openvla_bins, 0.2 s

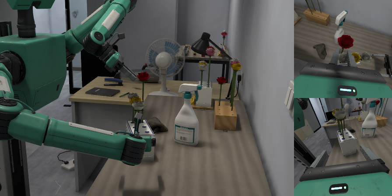R -41 144 1237, 1 -4 100, 100 0 -1, 110. L -57 -86 1421, 73 65 21, 1 29 -96, 26. Base. Camera 630, 1 -96 -29

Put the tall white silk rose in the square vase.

128 128 128 128 128 128 255 118 106 139 129 130 128 60 128 128 128
